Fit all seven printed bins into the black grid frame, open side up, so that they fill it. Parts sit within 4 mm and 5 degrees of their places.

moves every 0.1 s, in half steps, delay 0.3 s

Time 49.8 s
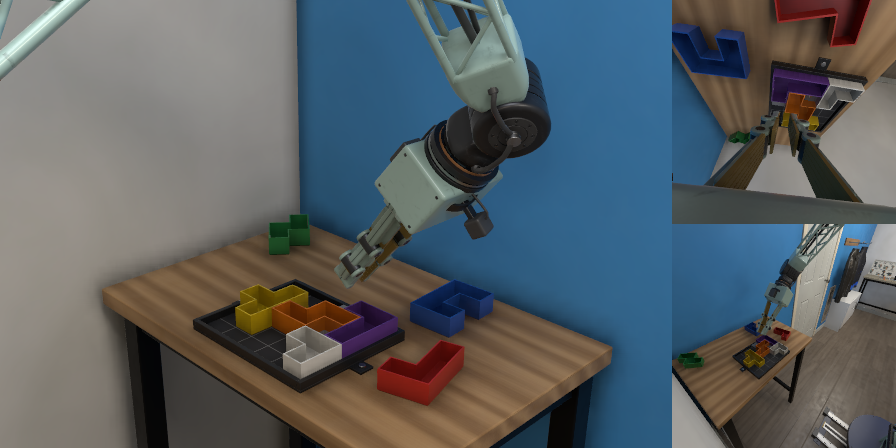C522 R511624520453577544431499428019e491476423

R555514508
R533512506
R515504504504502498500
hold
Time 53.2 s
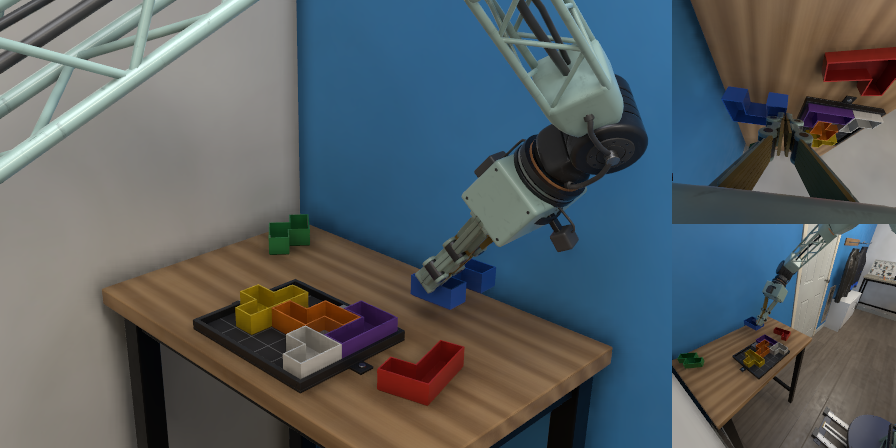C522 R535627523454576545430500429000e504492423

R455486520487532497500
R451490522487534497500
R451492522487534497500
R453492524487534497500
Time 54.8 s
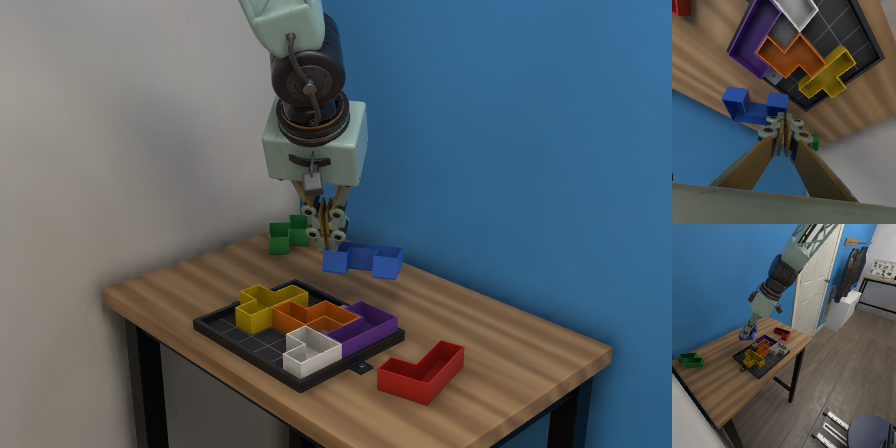C522 R497622542509586550403497523000e455458433

R459512513508536491500
R460510514510534490500
R460512511512532492500
R462514508509530492500
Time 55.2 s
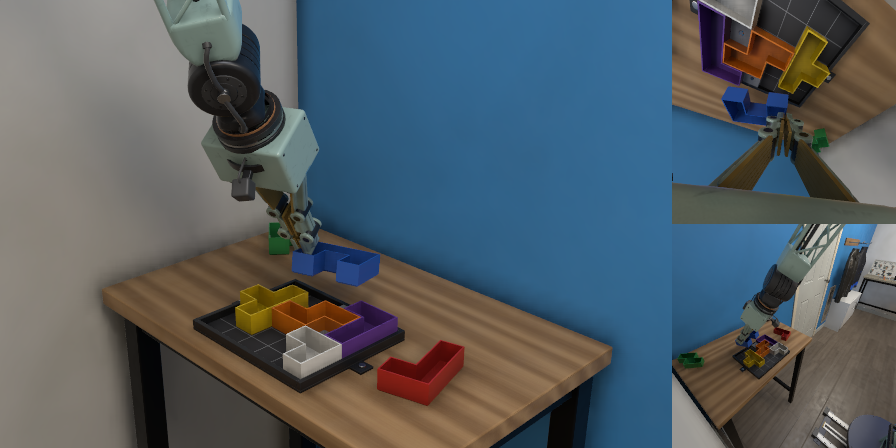C522 R488624546527584548413500549000e442458440

R471510507509524492500
R481506505507516495500
R490502502504508498500
R494502501501502498500
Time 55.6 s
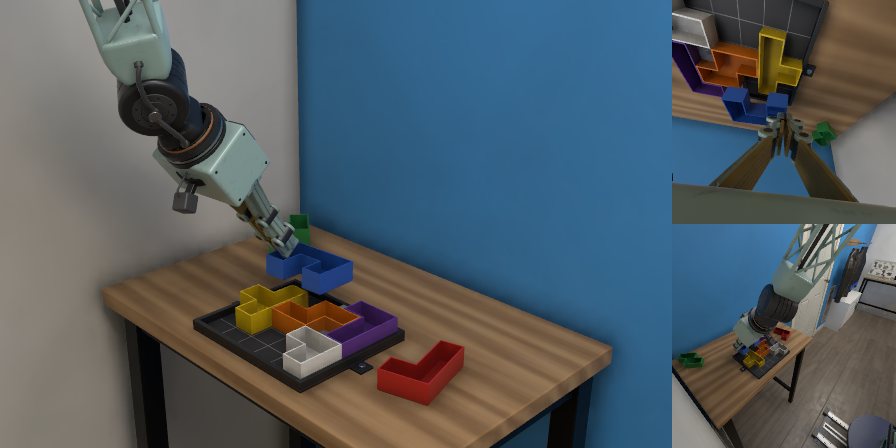C522 R480626548543578546427500568000e429461447

hold
hold
hold
R501504498
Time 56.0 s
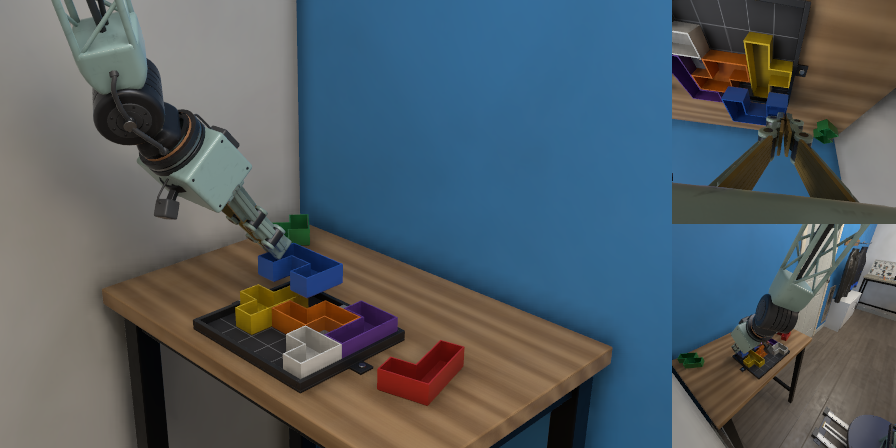C522 R478627549547575546431500572000e424463449

R501510498
R500514500500502500500
R500518500
R498522499
R500524500
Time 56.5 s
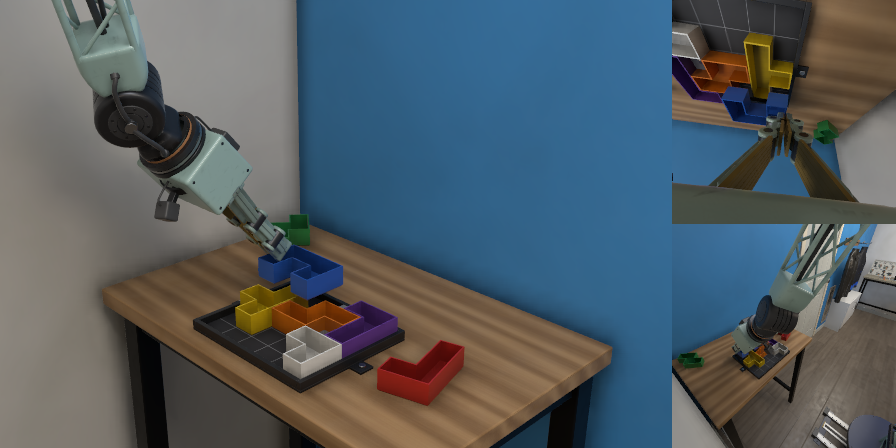C522 R478628548547575546431500572000e424463450

R500524500
R500524500
R500522500
R500516500
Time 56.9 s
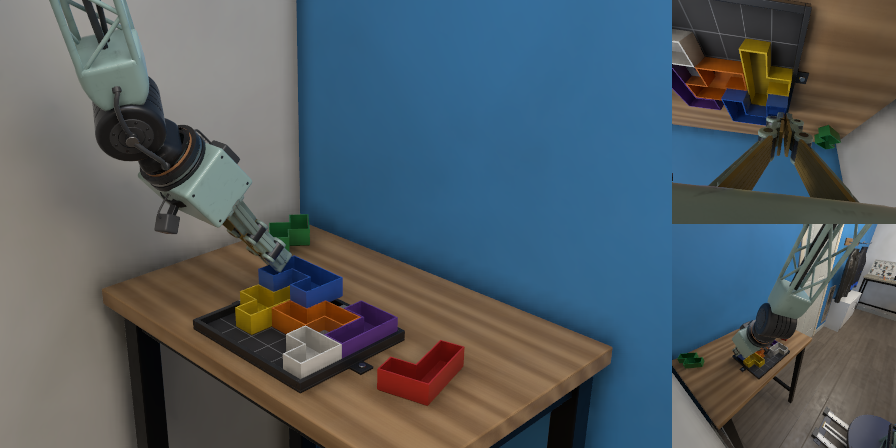C522 R478633548548575545431500573000e424467452

R500510500
R500506500
hold
hold
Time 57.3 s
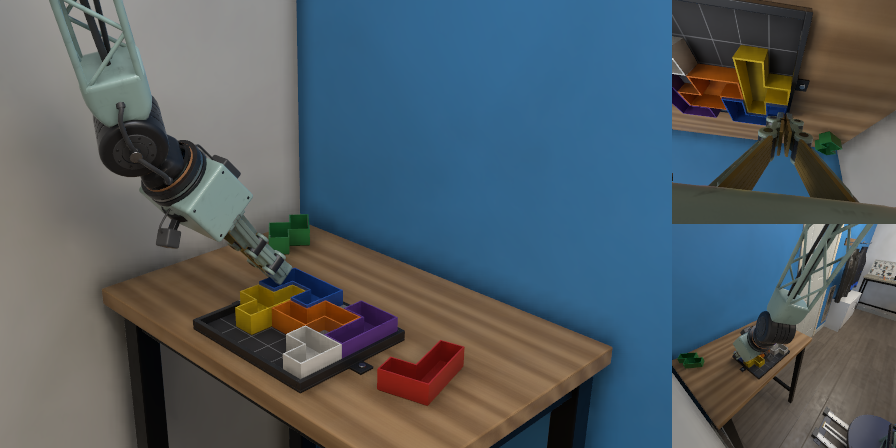C522 R478637548548575545431500573000e425470455

hold
R500500500500500500513
hold
hold
hold
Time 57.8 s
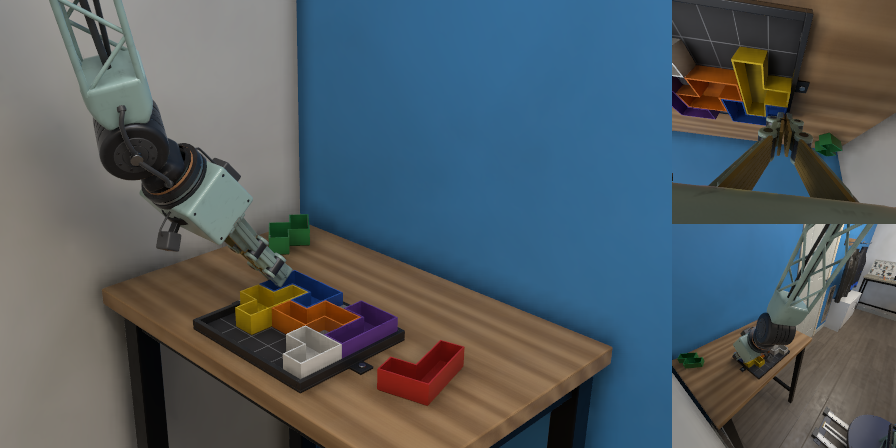C522 R478638548548575545431500573000e425471455

hold
hold
hold
hold
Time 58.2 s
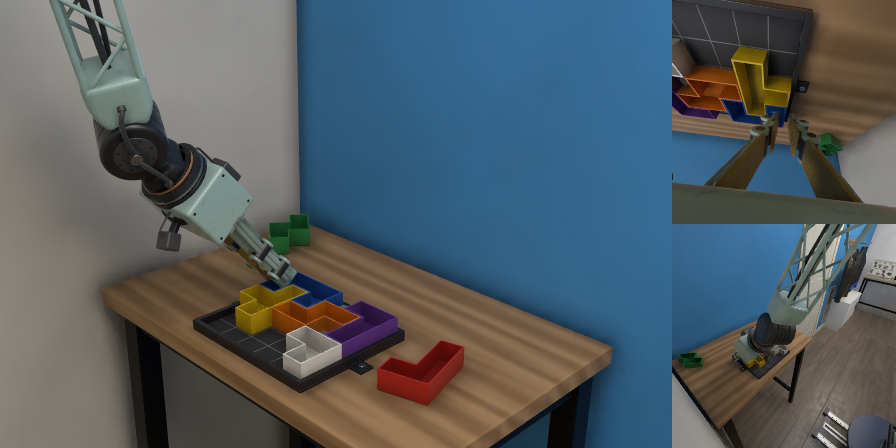C522 R478638548548575545431500573019e425471455

R500482500
R500462500
R498450506499496502500
R498454519497492503500
R497464536496484505500
R493472553495474503500
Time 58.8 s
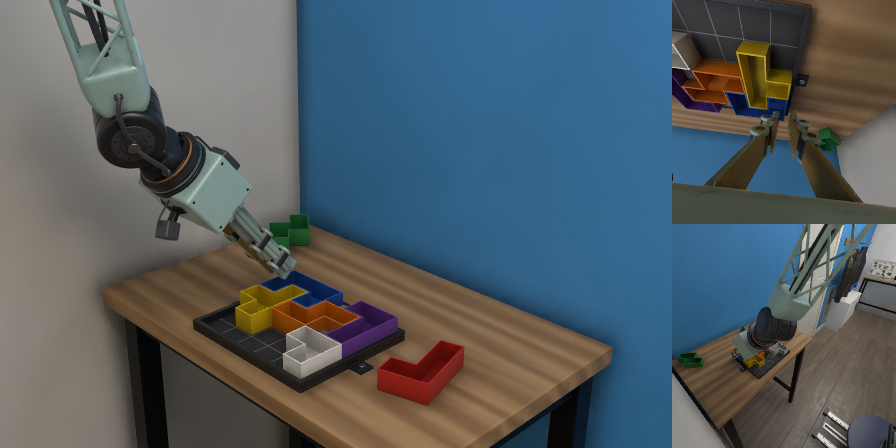C522 R478632549548575546431500572019e424468453

R493482563495468503500
R490488569496466505500
R492492571498464506500
R492494571501464506500
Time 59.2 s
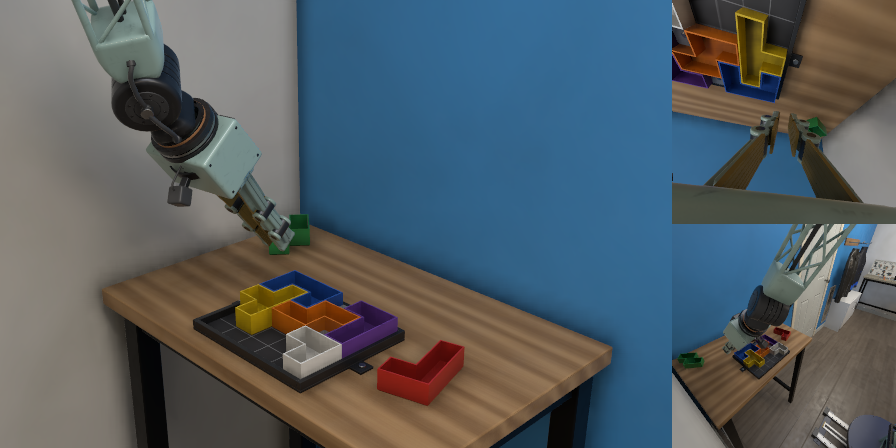C522 R477625558539578549421501561019e426463449

R492496571502464504500
R492498573503464503500
R495500576504464501500
R495500576504464501500
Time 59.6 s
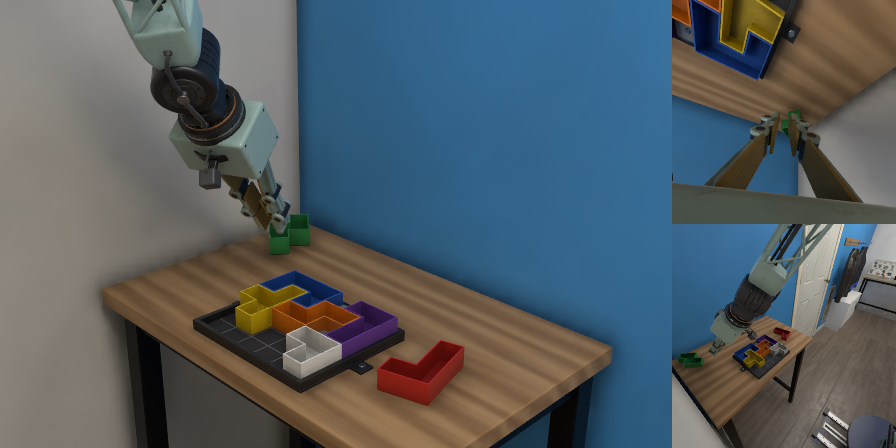C522 R475625571523580555408500539019e432467451

R494502572507464501500
R494506567510466500500
R496506556510472500500
R496506543507478501500
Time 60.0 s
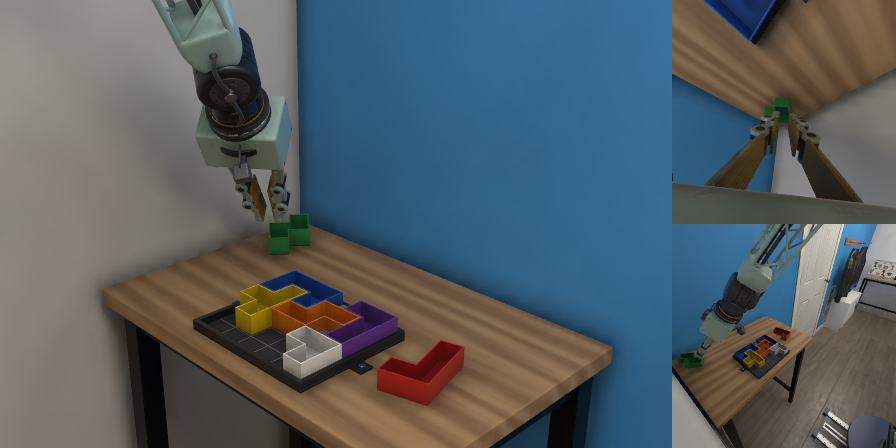C522 R473626585508580560401500514019e438475454

R497504526507486501500
R500502513
R501502506
hold
